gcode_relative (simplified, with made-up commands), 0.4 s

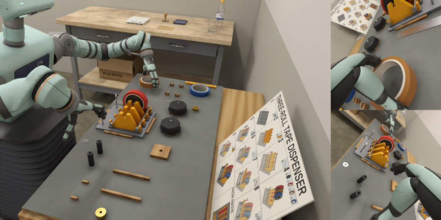R 476 -217 175, 0 -1 -100, 32 95 -1, 81, tips 13 -27 94, 18 105 94, 3 106 95. L 487 362 57, 0 1 -100, -72 69 1, 81, tips 14 13 101, 18 -95 100, 3 -93 104. Base. Camera 820 -727 621, -18 82 -54, 97 25 5

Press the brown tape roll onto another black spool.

T1 G91 G1 X0.4 Y-0.4 Z-0.3
T2 G91 G1 X46.5 Y-76.7 Z30.0 A0.0 B0.3 C3.6 S79.9
